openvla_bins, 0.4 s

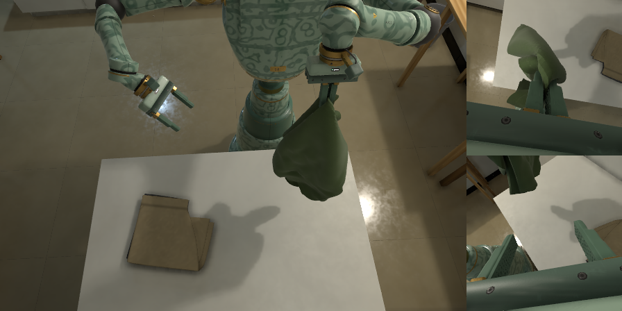R -154 -120 956, 73 55 41, -40 82 -40, 81. L 229 -127 780, 5 73 68, -100 4 3, 5. Base. Camera 1246, -4 -45 -89

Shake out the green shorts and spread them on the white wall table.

128 128 128 128 128 128 187 128 128 128 128 128 128 0 128 128 128
